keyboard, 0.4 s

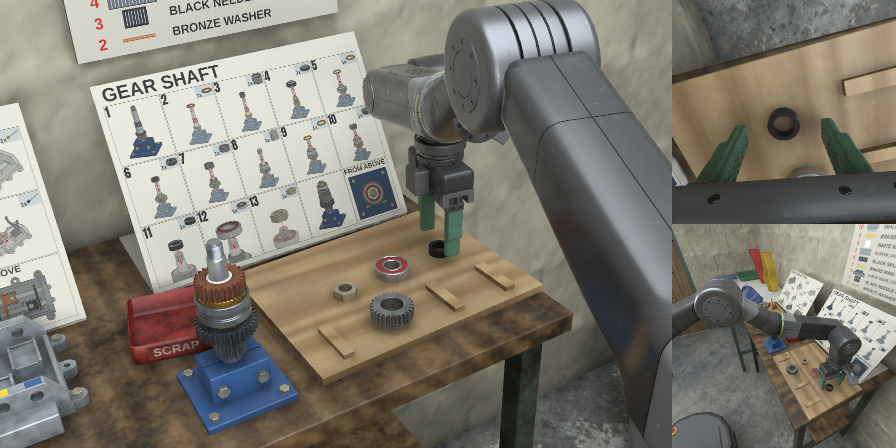R 115 571 955, 0 100 0, 34 0 -94, 68. Camera 614, -3 50 87, 100 6 0

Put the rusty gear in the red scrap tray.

> a34 r59 s33
